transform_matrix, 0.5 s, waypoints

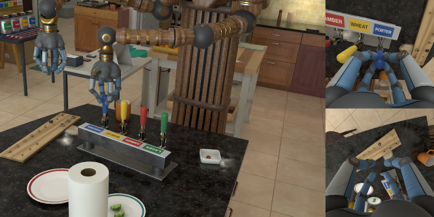R 783 -471 303, 0 0 -100, -31 95 0, 41, tips 0 -31 179, 30 0 179, 0 30 178, -31 0 179. L 783 -171 228, 0 0 -100, 79 -61 0, 25, tips 0 23 179, 23 0 180, 0 -22 180, -23 0 180. Base. Camera 2074 653 860, -85 -36 -40, -42 90 8
right matrix: -0.950 -0.311 -0.005 0.783 -0.311 0.950 -0.004 -0.471 0.006 -0.002 -1.000 0.303; gripper: 0.041; thumb: 0.000 -0.031 0.179; index: 0.030 0.000 0.179; middle: 0.000 0.030 0.178; ring: -0.031 0.000 0.179
left matrix: 0.612 0.791 0.004 0.783 0.791 -0.612 0.004 -0.171 0.005 0.000 -1.000 0.228; gripper: 0.025; thumb: 0.000 0.023 0.179; index: 0.023 0.000 0.180; middle: 0.000 -0.022 0.180; ring: -0.023 0.000 0.180
base: 0.000 0.000 0.000

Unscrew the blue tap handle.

right matrix: -0.950 -0.311 -0.005 0.783 -0.311 0.950 -0.003 -0.471 0.005 -0.002 -1.000 0.303; index: 0.031 0.000 0.179; middle: 0.001 0.030 0.178; ring: -0.032 0.001 0.178
left matrix: -0.135 0.991 0.000 0.783 0.991 0.135 0.002 -0.171 0.002 0.001 -1.000 0.227; gripper: 0.008; thumb: 0.000 0.010 0.172; index: 0.003 0.000 0.169; middle: 0.000 -0.002 0.169; ring: -0.004 0.001 0.169
